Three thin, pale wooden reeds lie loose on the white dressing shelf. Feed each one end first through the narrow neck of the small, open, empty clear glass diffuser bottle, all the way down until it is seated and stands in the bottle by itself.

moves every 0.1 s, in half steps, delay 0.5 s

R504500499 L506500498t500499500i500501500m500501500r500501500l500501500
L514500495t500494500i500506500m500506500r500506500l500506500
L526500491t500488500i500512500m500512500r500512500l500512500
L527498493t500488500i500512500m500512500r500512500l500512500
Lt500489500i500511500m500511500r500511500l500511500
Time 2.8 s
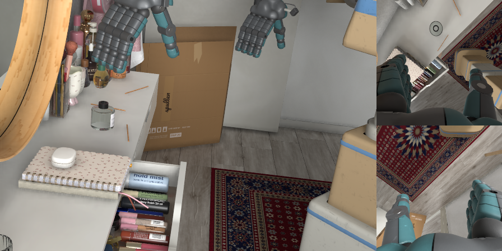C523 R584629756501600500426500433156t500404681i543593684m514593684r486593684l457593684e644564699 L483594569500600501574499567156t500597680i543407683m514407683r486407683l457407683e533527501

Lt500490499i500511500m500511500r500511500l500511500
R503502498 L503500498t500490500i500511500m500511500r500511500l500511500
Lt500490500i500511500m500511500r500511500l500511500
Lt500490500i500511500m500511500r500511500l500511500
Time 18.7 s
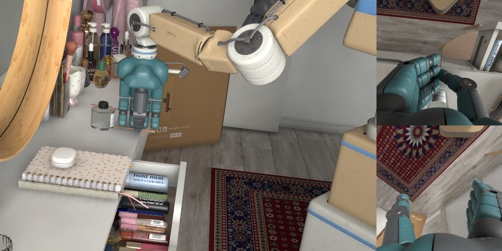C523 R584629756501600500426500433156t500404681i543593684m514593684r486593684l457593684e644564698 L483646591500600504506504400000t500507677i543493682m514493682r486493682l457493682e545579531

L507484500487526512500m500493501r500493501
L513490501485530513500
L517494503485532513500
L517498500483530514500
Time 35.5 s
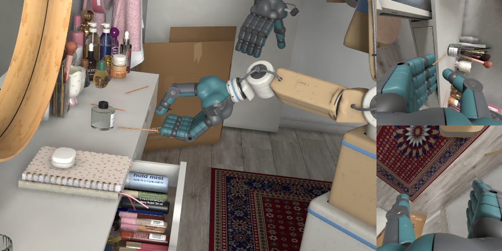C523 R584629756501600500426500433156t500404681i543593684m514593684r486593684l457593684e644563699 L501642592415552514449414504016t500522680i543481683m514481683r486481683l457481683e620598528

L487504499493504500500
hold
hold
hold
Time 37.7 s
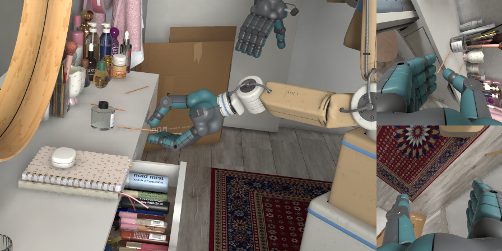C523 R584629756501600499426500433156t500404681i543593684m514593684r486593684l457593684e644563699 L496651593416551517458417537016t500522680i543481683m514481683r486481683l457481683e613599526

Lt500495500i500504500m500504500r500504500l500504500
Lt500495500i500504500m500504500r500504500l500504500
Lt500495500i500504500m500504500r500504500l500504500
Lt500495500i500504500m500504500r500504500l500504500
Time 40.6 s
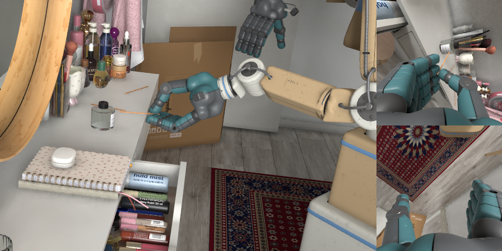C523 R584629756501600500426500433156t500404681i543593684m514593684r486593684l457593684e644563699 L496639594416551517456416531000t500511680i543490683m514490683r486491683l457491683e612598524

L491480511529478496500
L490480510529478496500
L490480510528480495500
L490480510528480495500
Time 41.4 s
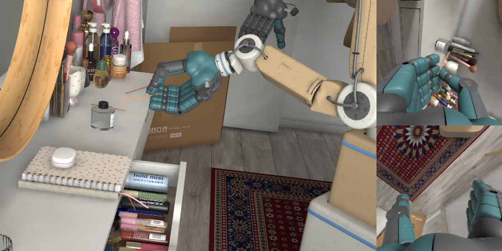C523 R584629756501600500426500433156t500404681i543593684m514593684r486593684l457593684e644563699 L493628600415552512447417481000t500511680i543490683m514490683r486491683l457491683e607601532

L487480502528480495500
L487480502530480493500
L487480499530478493500
L486480498528478495500
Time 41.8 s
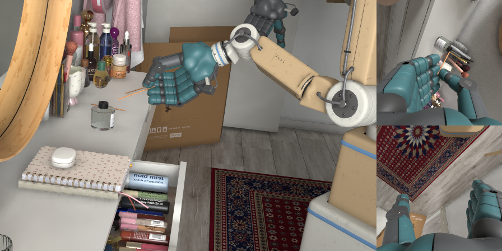C523 R584629756501600500426500433156t500404681i543593684m514593684r486593684l457593684e644564698 L490623602416554510449428453000t500511680i543490683m514490683r486491683l457491683e601602534

L488480497528478495500
L487482495529478496500
L487482495529478496500
L487482492528478495500
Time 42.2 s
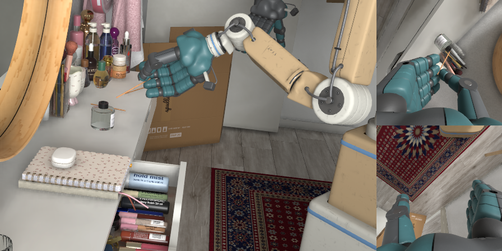C523 R584629756501600499426500433156t500404681i543593684m514593684r486593684l457593684e644564698 L486618603417555509455444430000t500511680i543490683m514490683r486491683l457491683e594601534

L486480490528480495500
L486482490529480496500
L487484489528478495500
L489484488528478495500
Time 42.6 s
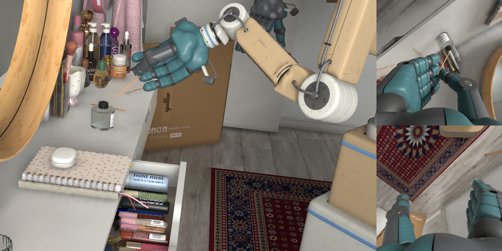C523 R584629756501600500426500433156t500404681i543593684m514593684r486593684l457593684e644564698 L483615602418557507465461415000t500511680i543490683m514490683r486491683l457491683e586599532

L488486487528480495500
L487488485528480495500
L488488484528478495500
L490488483531478495500
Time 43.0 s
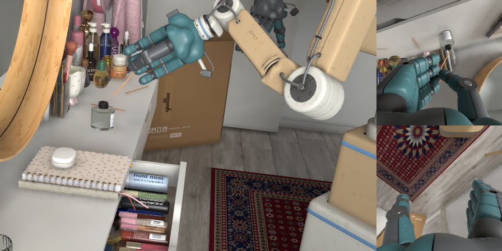C523 R584629756501600499426500433156t500404681i543593684m514593684r486593684l457593684e644564698 L479610600420559507480485403000t500511680i543490683m514490683r486491683l457491683e577596528

L491488484531478495500
L490490483528480495500
L492492481528480495500
L490494480531478495500
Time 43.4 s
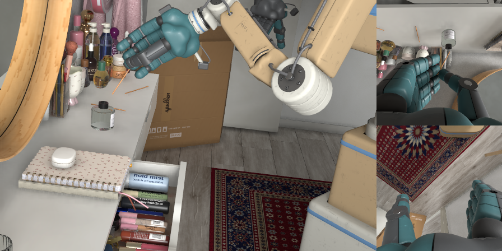C523 R584629756501600500426500433156t500404681i543593684m514593684r486593684l457593684e644564698 L476607597421561507496507400000t500511680i543490683m514490683r486491683l457491683e568591523

L493494480529478496500
L493496480528478495500
L493498480528480495500
L495502479528480495500
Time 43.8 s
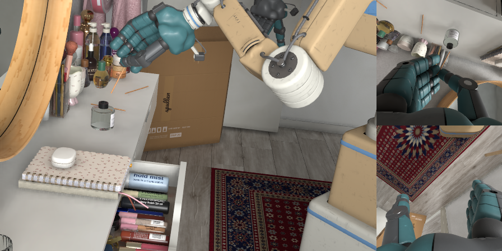C523 R584629756501600500426500433156t500404681i543593684m514593684r486593684l457593684e644564699 L473605594423563508513529405000t500511680i543490683m514490683r486491683l457491683e562584516

L495506479528480495500
L494510482525482494500
L495518489518486497500
L495524496512492499500
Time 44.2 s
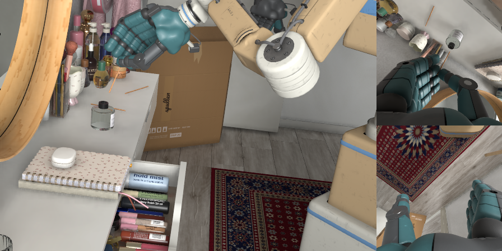C523 R584629756501600500426500433156t500404681i543593684m514593684r486593684l457593684e644564699 L471603590424564510530548417000t500511680i543490683m514490683r486491683l457491683e557576509

L497518500
hold
hold
hold
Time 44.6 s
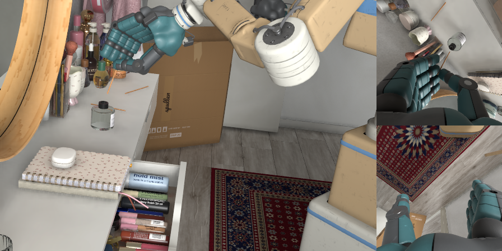C523 R584629756501600500426500433156t500404681i543593684m514593684r486593684l457593684e644564699 L469605585425566512543561434000t500511680i543490683m514490683r486491683l457491683e555568502

hold
hold
hold
L504502499
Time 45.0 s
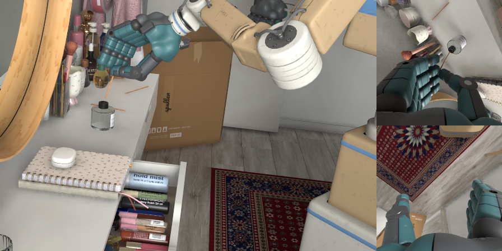C523 R584629756501600500426500433156t500404681i543593684m514593684r486593684l457593684e644564699 L467608585425565513546564439000t500511680i543490683m514490683r486491683l457491683e556570503

L505504497
L505506497
L502508496
L500510500
L498512501
L500512503t500498499m500503499
L501512502
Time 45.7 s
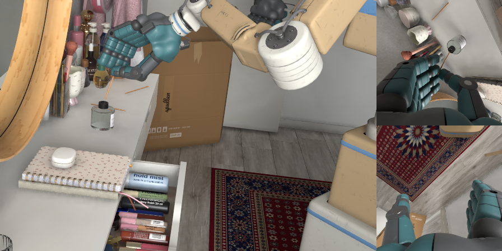C523 R584629756501600500426500433156t500404681i543593684m514593684r486593684l457593684e644564699 L468608585426565513546564439000t500511680i543490683m514490683r486491683l457491683e557570502

L501512502
L500514500
L498516501
L497518502
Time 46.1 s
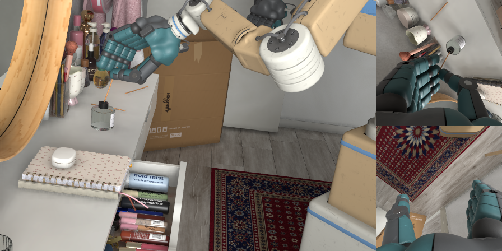C523 R584629756501600500426500433156t500404681i543593684m514593684r486593684l457593684e644564699 L467611585425565513546564439000t500511680i543490683m514490683r486491683l457491683e558572503

L497522502
L497524502
L498522504
L498524504
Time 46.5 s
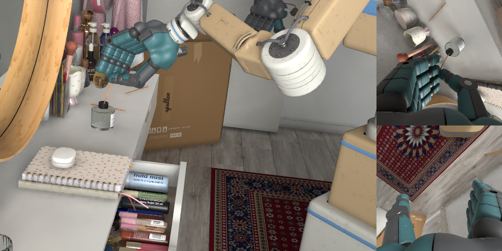C523 R584629756501600500426500433156t500404681i543593684m514593684r486593684l457593684e644564699 L466613585426566513546564439000t500511680i543491683m514491683r486491683l457491683e559574505

L497524502
L497524502
L498520501
L498516501
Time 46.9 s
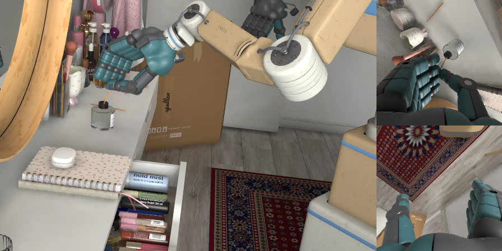C523 R584629756501600500426500433156t500404681i543593684m514593684r486593684l457593684e644564699 L465618586425565513546564439000t500511680i543491683m514491683r486491683l457491683e561578507

L501512502
L501508502
hold
L502500499
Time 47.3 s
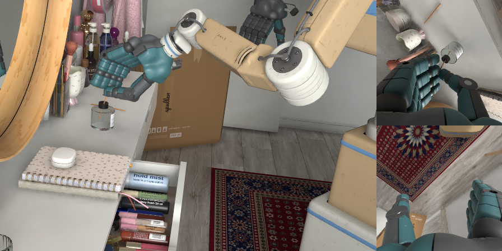C523 R584629756501600500426500433156t500404681i543593684m514593684r486593684l457593684e644564699 L464623587425565513546564439000t500511680i543491683m514491683r486491683l457491683e563581511

hold
hold
hold
hold
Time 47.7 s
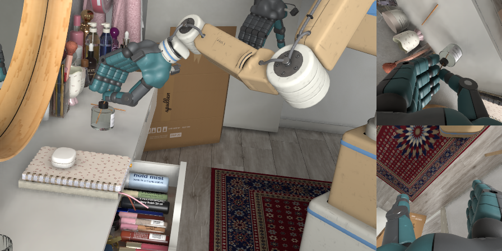C523 R584629756501600500426500433156t500404681i543593684m514593684r486593684l457593684e644564699 L463626587425565513546564439000t500511680i543491683m514491683r486491683l457491683e564583512

hold
L504500499
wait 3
L503500500t500499500m500501500
Lt500501500i500501500m500500501r500501500l500501500
Li500499500m500499500r500499500l500499500
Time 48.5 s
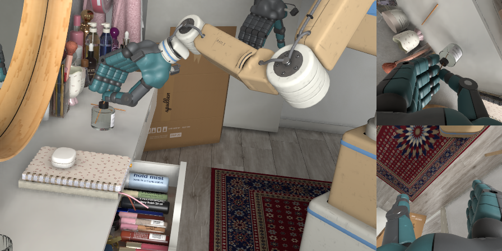C523 R584629756501600500426500433156t500404681i543593684m514593684r486593684l457593684e644564699 L463626587425565513546564439000t500511680i543491683m514491683r486491683l457491683e564583512

Lt500502500i500498500m500498500r500498500l500498500
Lt500502500i500497500m500497500r500497500l500497500
Lt500503500i500496500m500496500r500496500l500496500
Lt500510500i500492500m500491500r500492500l500492500
Lt500509500m500493500
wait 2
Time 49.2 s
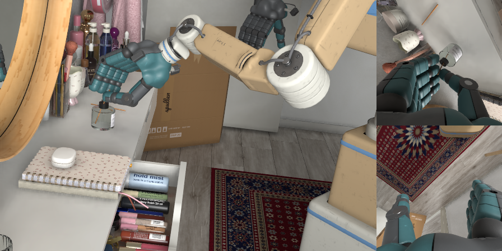C523 R584629756501600500426500433156t500404681i543593684m514593684r486593684l457593684e644564699 L463626587425565513546564439000t500512680i543490683m514490683r486490683l457490683e564583512

hold
hold
hold
hold
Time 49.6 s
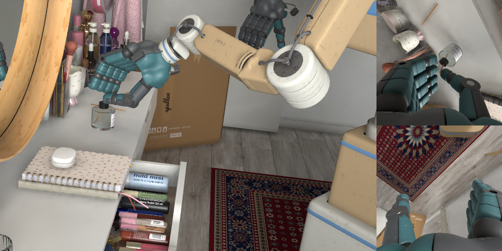C523 R584629756501600500426500433156t500404681i543593684m514593684r486593684l457593684e644564699 L463626587425565513546564439010t500518680i543483683m514483683r486483683l457483683e564583512

L510474497502496499500
L518450494503492498500
L523440498507484495500
L528450505510474493500
L525470514510470490500
L521492522512466489500
L517506524513466491500
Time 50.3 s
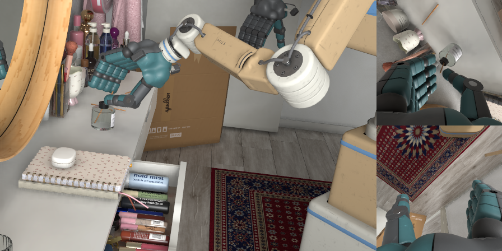C523 R584629756501600500426500433156t500404681i543593684m514593684r486593684l457593684e644564699 L464624587426566512547565440016t500522680i543481683m514481683r486481683l457481683e564582511

L516510523513466491500
L516512523512466489500
L515514524512468489500
L513516525513468491500
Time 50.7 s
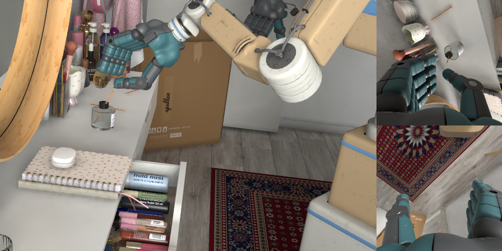C523 R584629756501600500426500433156t500404681i543593684m514593684r486593684l457593684e644564699 L468614587428569505559565453016t500522680i543481683m514481683r486481683l457481683e559581513

L513518525513468491500
L511518526513468491500
L509516526513466491500
L506516525513466491500
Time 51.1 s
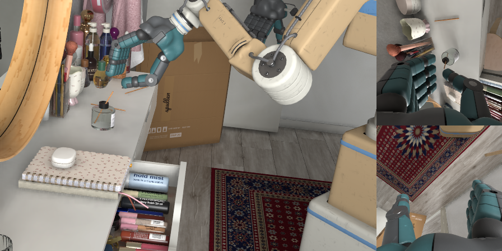C523 R584629756501600500426500433156t500404681i543593684m514593684r486593684l457593684e644564699 L472616593434575494574563476016t500522680i543481683m514481683r486481683l457481683e559588528

L505518524512468489500
L502518523512468489500
L499516523515468490500
L497516524515468490500
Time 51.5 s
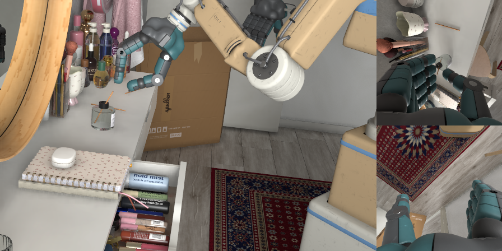C523 R584629756501600500426500433156t500404681i543593684m514593684r486593684l457593684e644564698 L474620598442581487581558501016t500522680i543481683m514481683r486481683l457481683e558591540

L495516523513468491500
L493518525513468491500
L490518524513468491500
L486516522513468491500
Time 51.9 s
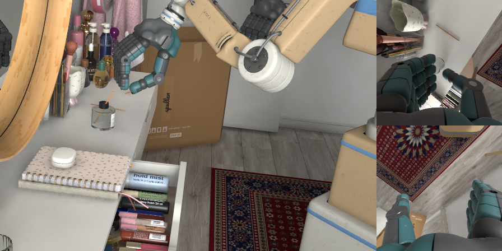C523 R584629756501600500426500433156t500404681i543593684m514593684r486593684l457593684e644564698 L474624603453586481582550527016t500522680i543481683m514481683r486481683l457481683e554590551

L485516523514468492500
L485516523514468492500
L484516522513470491500
L482516523515468490500
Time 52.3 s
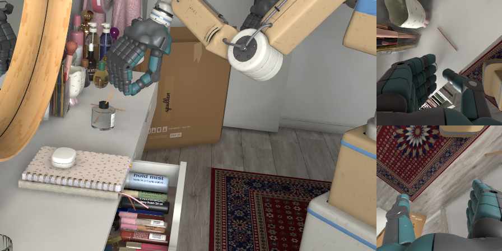C523 R584629756501600500426500433156t500404681i543593684m514593684r486593684l457593684e644564698 L473627608464591480577541549016t500522680i543481683m514481683r486481683l457481683e548586559

L482516523515468490500
L482518523514468492500
L484518522514468492500
L486518518513470493500
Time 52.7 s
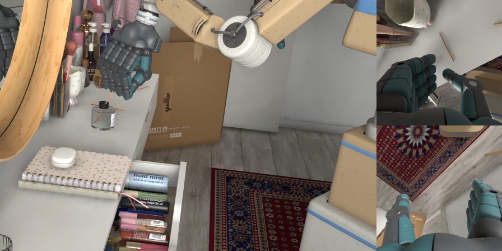C523 R584629756501600500426500433156t500404681i543593684m514593684r486593684l457593684e644564698 L470632614478596482563529572016t500522680i543481683m514481683r486481683l457481683e542581565

L486516515513474493500
L490518510508480494500
L493516505505486497500
L500510503504492499500
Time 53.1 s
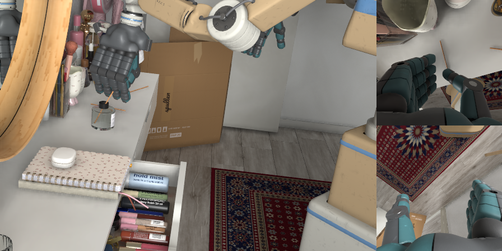C523 R584629756501600500426500433156t500404681i543593684m514593684r486593684l457593684e645564698 L466635619489598487548517586016t500522680i543481683m514481683r486481683l457481683e535574572

hold
L505498497
hold
hold
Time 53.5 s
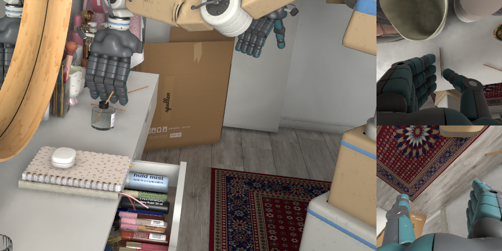C523 R584629756501600500426500433156t500404681i543593684m514593684r486593684l457593684e645564698 L461640623498600494527506596016t500522680i543481683m514481683r486481683l457481683e531567578

hold
L506502498t500496500i500504500m500504500r500504500l500504500
L507506495
L510508493t500496500i500504500m500504500r500504500l500504500
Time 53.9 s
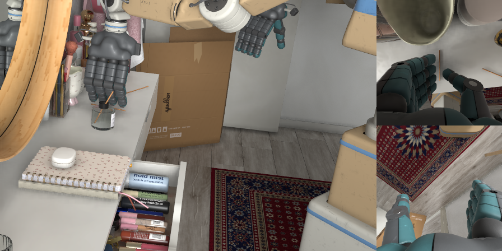C523 R584629756501600500426500433156t500404681i543593684m514593684r486593684l457593684e645564698 L461641624499600496524504597016t500522680i543481683m514481683r486481683l457481683e530566578

L510508493t500496500i500504500m500504500r500504500l500504500
L508508494t500496500i500504500m500504500r500504500l500504500
L507510495t500496500i500504500m500504500r500504500l500504500
L505510497t500496500i500504500m500504500r500504500l500504500
L504508499t500496500i500504500m500504500r500504500l500504500
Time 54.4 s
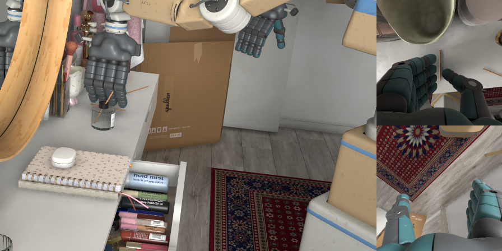C523 R584629756501600499426500433156t500404681i543593684m514593684r486593684l457593684e645564698 L461642624499600496524504597013t500521680i543482683m514482683r486482683l457482683e530566578

L504504499t500496500i500504500m500504500r500504500l500504500
L506498498t500496500
Lt500496498
R505500497 Lt500489495i500504498m500504498r500504498l500504498
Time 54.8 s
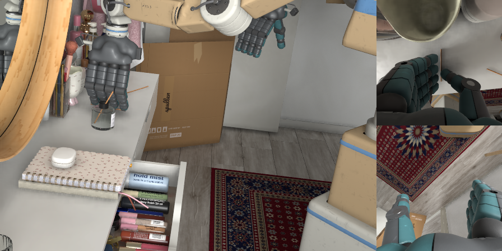C523 R584629756501600500426500433156t500404681i543593684m514593684r486593684l457593684e645564698 L461644623499600496524504597004t500517680i543487683m514487683r486487683l457487683e531567577

Lt500484492i500507497m500507497r500507497l500507497
hold
Lt500487494
Li500505498m500505498r500505498l500505498
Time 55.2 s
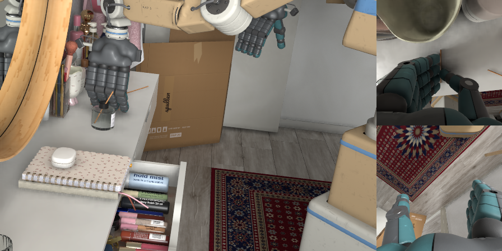C523 R584629756501600500426500433156t500404681i543593684m514593684r486593684l457593684e645564698 L461645623499600496524504597000t500513680i543492683m514492683r486492683l457492683e531567578

L504500499t500494497i500503499m500502499r500502499l500502499
L504502499t500499499i500501500m500499500r500499500l500501500
L506502501500506500500t500503501i500499501m500498501r500498501l500499501
L507502503500514500500m500498501r500498501
L508504504500522500500
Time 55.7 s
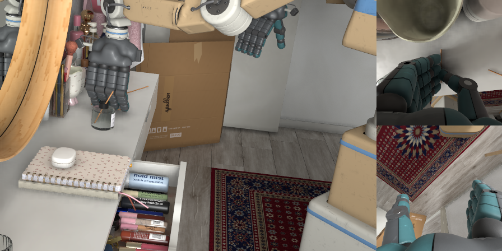C523 R584629756501600500426500433156t500404681i543593684m514593684r486593684l457593684e645565698 L461645622499600496524504597000t500509678i543494682m514494682r486494682l457494682e531567578

L509504506500530500500t500497499i500502499m500501499r500501499l500502499
L510504510500536500500t500489495i500505498m500504498r500504498l500505498
L513504511500538500500t500482491i500509496m500508496r500508496l500509496
L513504511500538500500
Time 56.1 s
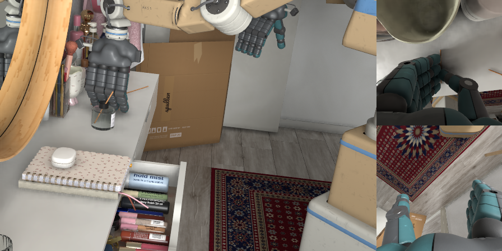C523 R584629756501600500426500433156t500404681i543593684m514593684r486593684l457593684e645564698 L461646623499600496527504596000t500511679i543493683m514493683r486493683l457493683e531567578

L513502508499538498500
L514502510500538497500i500507497m500507497r500507497l500507497
L516504508500538497500
L516504508500538500500
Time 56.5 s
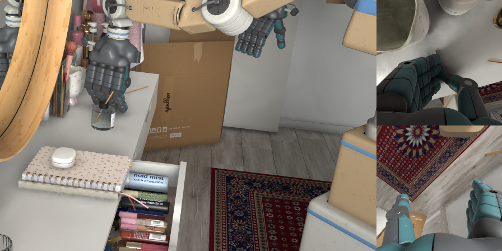C523 R584629756501600500426500433156t500404681i543593684m514593684r486593684l457593684e645564698 L462646624498600496545505589000t500509678i543493683m514493683r486493683l457493683e532567579

L517504507500538500500
L516504506499538498500
L516504506500538497500
L518504504500538497500
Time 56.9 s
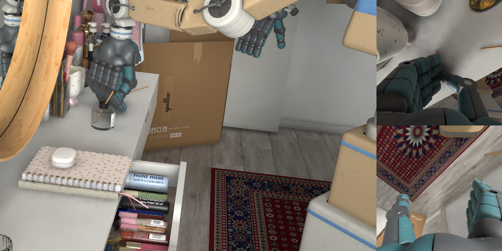C523 R584629756501600500426500433156t500404681i543593684m514593684r486593684l457593684e645564698 L463646627497600497568505573000t500508678i543494682m514494682r486494682l457494682e533569579

L518504502499538498500
L518504502499538498500
L518504502499538498500
L518504502499538498500
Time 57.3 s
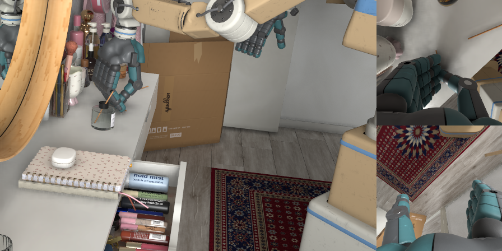C523 R584629756501600500426500433156t500404681i543593684m514593684r486593684l457593684e645564698 L465646628495600498586505551000t500508678i543494682m514494682r486494682l457494682e534571578

L519504499499538498500
L519506499499538498500
L519506499499538498500
L520504498498538497500
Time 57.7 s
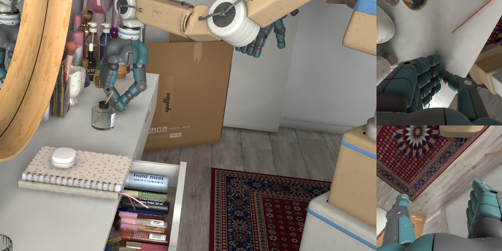C523 R584629756501600500426500433156t500404681i543593684m514593684r486593684l457593684e645564698 L468646630495600500597505522000t500508678i543494682m514494682r486494682l457494682e536573577

L519506496498538497500
L518506494499540498500
L518506494499540498500
L519504492497538500500
